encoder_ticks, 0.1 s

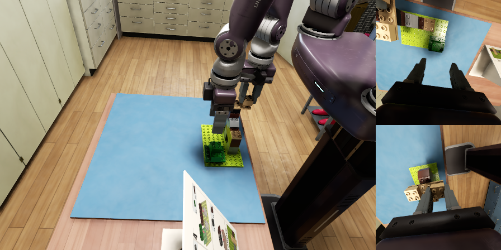R joints -33 23 29 126 -3 1 -54, 272 -51 1064, 0 0 -100, -100 -1 0, 30. L joints -19 38 9 117 0 16 20, 386 74 1074, -1 0 -100, -2 100 0, 60. Torso joints 920. Base. Camera 495 540 1495, -5 -72 -69, -100 0 7
1669,2315,2376,3487,2012,2057,1429,30,1826,2485,2151,3376,2049,2231,2280,60,920,0,0,2048

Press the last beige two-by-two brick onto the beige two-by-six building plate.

1671,2319,2374,3488,2026,2054,1414,0,1826,2484,2147,3379,2048,2233,2281,60,918,0,0,2048
